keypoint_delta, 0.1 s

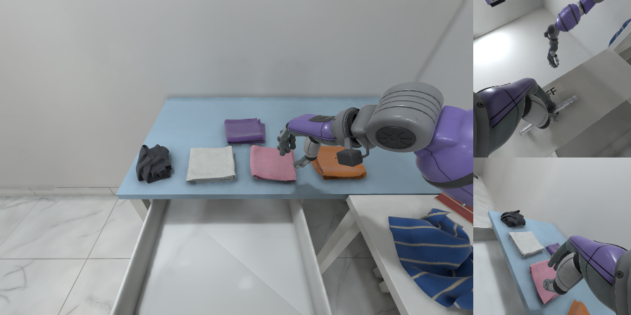R 125 310 335, -11 98 17, -56 -20 80, 27, tips 15 26 124, 21 67 125, 4 68 125, -13 68 122. L -28 564 15, 18 57 80, -12 82 -55, 0, tips 15 -42 123, 22 -52 125, 5 -45 123, -13 -47 121. Base. Head 0 43. Camera 1281, 0 68 73, 100 0 0

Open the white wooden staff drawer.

R500499499498500504503502497t500499500i500500500m500500500r500500500 L501497494502504498503496503t500473487i498517492m499504498r500500500 B500500500
